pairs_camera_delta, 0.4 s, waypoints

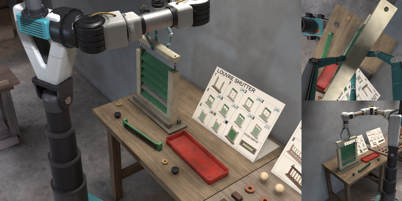R 31 -259 1826, -1 83 56, 82 -32 48, 60, tips 0 -24 200, 41 24 199, -30 23 199. Base. Camera 1206, 0 -83 -56

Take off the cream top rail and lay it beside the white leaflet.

position x=+63 y=-26 z=-87 grip=-15 thumb thumb_x=+0 thumb_y=+19 thumb_z=-5 index index_x=+1 index_y=-9 index_z=-1 middle middle_x=+5 middle_y=-18 middle_z=-3 | base forward=+0 left=+0 turn_left=+0.0
